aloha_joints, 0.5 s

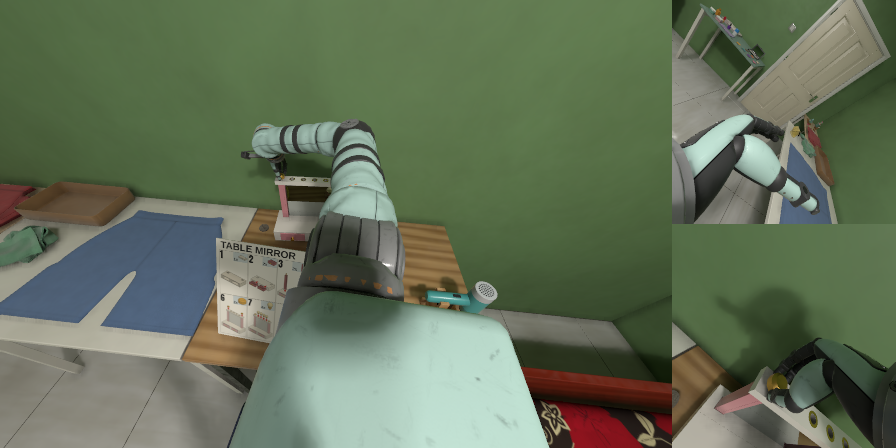R joints 5 92 -20 72 80 -75 103, 335 -751 252, 0 0 -100, 8 -100 0, 18, tips 11 23 104, 18 54 106, 2 53 105. L joints -1 24 -17 141 27 -56 131, 407 108 363, 48 -88 1, -84 -46 29, 81, tips 13 10 103, 18 -89 104, 3 -89 105. Torso joints 328. Base. Head -80 45. Camera 30 -83 720, 9 -70 -71, -98 -17 5
[-0.013, 0.411, -0.300, 2.465, 0.466, -0.975, 2.292, 1.00, 0.013, 0.010, 0.103, 0.018, -0.089, 0.104, 0.003, -0.089, 0.105, 0.089, 1.603, -0.351, 1.253, 1.395, -1.305, 1.796, 0.22, 0.011, 0.023, 0.104, 0.018, 0.054, 0.106, 0.002, 0.053, 0.105, 0.328, 0.000, 0.000, 0.000, -1.396, 0.777]

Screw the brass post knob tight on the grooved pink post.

[-0.013, 0.410, -0.300, 2.465, 0.466, -0.976, 2.292, 1.00, 0.013, 0.010, 0.103, 0.018, -0.089, 0.104, 0.003, -0.089, 0.105, 0.088, 1.604, -0.351, 1.252, 1.397, -1.304, 1.794, 0.29, 0.011, 0.020, 0.105, 0.018, 0.057, 0.106, 0.002, 0.057, 0.106, 0.328, 0.000, 0.000, 0.000, -1.395, 0.777]
